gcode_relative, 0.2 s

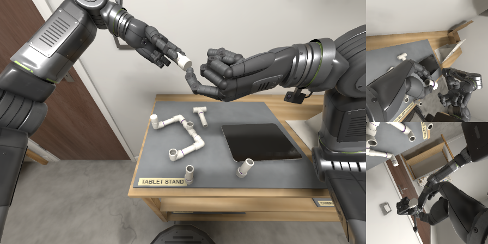R 431 -41 314, 73 67 14, -52 68 -51, 44, tips 15 18 124, 24 76 125, 7 76 125, -10 40 66, -21 40 59. L 501 15 308, -71 -66 -24, -67 52 53, 12, tips 15 -32 124, 23 -59 125, 5 -59 125, -10 -43 56, -22 -42 51. Base. Head 0 35. Camera 169 0 408, 71 0 -71, 0 -100 0

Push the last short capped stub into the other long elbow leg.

T1 G91 G1 X0.0 Y0.0 Z0.0 A0.0 B0.0 C0.0 S43.3
T2 G91 G1 X-10.1 Y-4.9 Z10.5 A-2.1 B3.1 C0.5 S0.3
